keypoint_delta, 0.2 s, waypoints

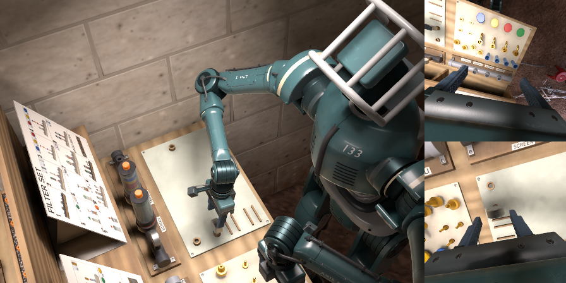R -61 1417 842, -16 99 -7, -41 0 91, 59. L 90 1117 491, 0 100 0, 48 0 -88, 110. Base. Camera 1530, -4 78 62, 100 5 0

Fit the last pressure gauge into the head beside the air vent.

R500520500501500500499500500 B500500500
